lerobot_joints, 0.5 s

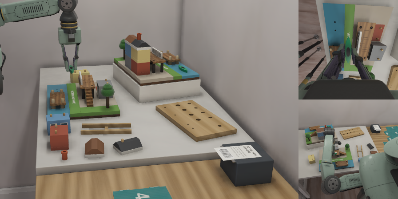R joints -106 106 72 112 68 100 78, 515 310 143, 0 0 -100, 100 3 0, 18. Torso joints 583. Base. Camera 438 -1396 645, 21 91 -36, 98 -22 2
{"j1.pos": -106.2, "j2.pos": 105.8, "j3.pos": 71.6, "j4.pos": 111.5, "j5.pos": 68.2, "j6.pos": 100.4, "j7.pos": 78.2, "grip.pos": 15, "t1.pos": 582.5, "forward.pos": 0.0, "left.pos": 0.0, "turn_left.pos": 0.0}

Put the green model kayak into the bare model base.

{"j1.pos": -116.7, "j2.pos": 102.4, "j3.pos": 79.1, "j4.pos": 113.7, "j5.pos": 74.2, "j6.pos": 94.8, "j7.pos": 91.3, "grip.pos": 7, "t1.pos": 580.7, "forward.pos": 0.1, "left.pos": 0.0, "turn_left.pos": 0.0}
